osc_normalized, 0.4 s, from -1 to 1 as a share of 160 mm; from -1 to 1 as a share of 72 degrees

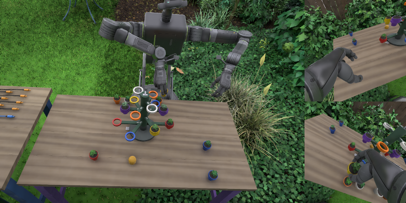R 483 0 170, 2 21 -98, 100 -5 1, 41, tips 15 18 124, 23 73 125, 6 74 125, -10 41 57, -22 42 51. L 482 303 182, 0 -42 -91, -100 -1 0, 61, tips 15 -9 125, 24 -84 126, 6 -84 126, -10 -40 66, -21 -39 60. Base. Camera 1329 -135 998, -67 5 -74, 0 100 7

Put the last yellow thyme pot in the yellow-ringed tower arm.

[0.012, -0.481, 0.233, 0.004, 0.002, -0.232, 0.47, 0.000, 0.000, 0.000, 0.000, 0.000, 0.000, 0.000, 0.000, 0.000, 0.000, 0.000, 0.000, 0.000, 0.000, 0.000, 0.000, 0.000, 0.000, 0.000, 0.000, 0.000, -0.26, 0.000, 0.000, 0.000, 0.000, 0.000, 0.000, 0.000, 0.000, 0.000, 0.000, 0.000, 0.000, 0.000, 0.000, 0.000, 0.000, 0.000, 0.000]
